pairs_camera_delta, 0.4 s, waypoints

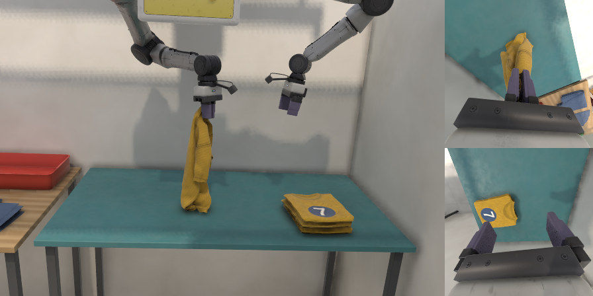R 251 -148 1531, -22 94 25, -17 -29 94, 94. L -50 -119 1436, 1 97 24, -66 18 -73, 5. Base. Camera 668, 5 -96 -29

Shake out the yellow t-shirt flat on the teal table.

L: position x=-40 y=+21 z=+42 rotation rx=-1.2 ry=+0.4 rz=-1.4 grip=+2
